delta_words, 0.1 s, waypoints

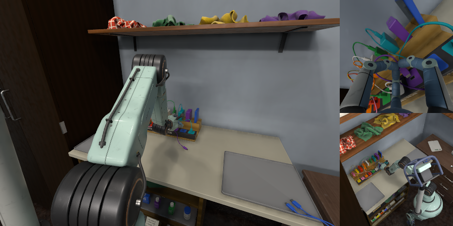R 43 454 912, 35 31 88, 7 93 -36, 2, tips 0 -2 133, 13 5 134, -9 4 132. Base. Camera 551, 0 40 92, 100 0 0

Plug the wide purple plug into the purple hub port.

R right 3 down 4 near 5 ccw 1 close 2t500505496i490497494m506498497 B500499500
